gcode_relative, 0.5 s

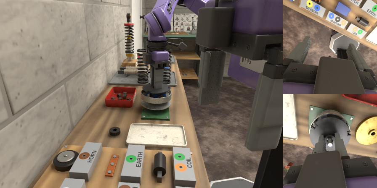R 418 -143 108, 0 0 -100, 13 -99 0, 26. L 451 329 241, 0 0 -100, 0 -100 0, 94. Base. Camera 592 517 352, -16 -91 -38, -98 18 -1

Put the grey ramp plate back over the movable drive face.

T1 G91 G1 X-0.2 Y-0.8 Z-10.2 A0.0 B0.0 C0.0 S0.0
